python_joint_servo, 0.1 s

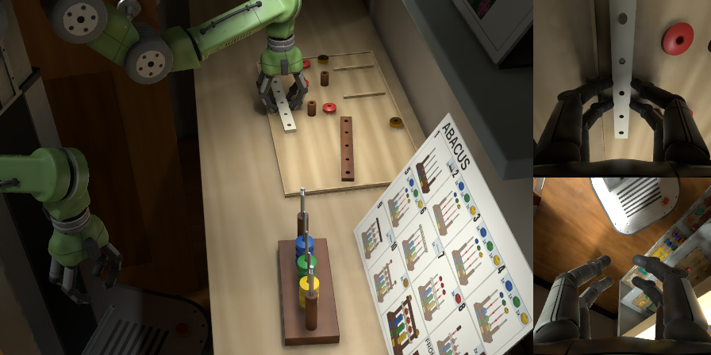R joints -8 -68 34 128 142 115 87, 167 -185 42, 0 0 -100, 46 89 0, 30, tips 18 -23 146, 18 23 147, -18 23 147, -18 -23 147. L joints 43 -23 52 73 45 -127 -153, 334 440 23, 0 0 -100, 90 43 0, 23, tips 18 19 146, 18 -20 146, -18 -20 146, -18 19 146. Torso joints 707. Base. Camera 721 -855 982, -24 71 -66, 96 29 -4
right.servo_j([-0.142, -1.180, 0.590, 2.227, 2.476, 2.005, 1.522])
right.gripper.move(0.030)
right.move_thumb(0.018, -0.023, 0.146)
right.move_index(0.018, 0.023, 0.147)
right.move_middle(-0.018, 0.023, 0.147)
right.move_ring(-0.018, -0.023, 0.147)
left.servo_j([0.759, -0.404, 0.902, 1.275, 0.787, -2.219, -2.667])
left.gripper.move(0.023)
left.move_thumb(0.018, 0.019, 0.146)
left.move_index(0.018, -0.020, 0.146)
left.move_middle(-0.018, -0.020, 0.146)
left.move_ring(-0.018, 0.019, 0.146)
torso.move(0.707)
base.move(0.000, 0.000, 0.000)

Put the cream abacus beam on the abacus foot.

right.servo_j([-0.137, -1.181, 0.590, 2.229, 2.477, 2.004, 1.518])
right.move_thumb(0.018, -0.023, 0.147)
left.servo_j([0.699, -0.464, 1.013, 1.291, 0.858, -2.328, -2.545])
left.gripper.move(0.008)
left.move_thumb(0.018, 0.014, 0.145)
left.move_index(0.018, -0.015, 0.145)
left.move_middle(-0.018, -0.015, 0.145)
left.move_ring(-0.018, 0.015, 0.144)
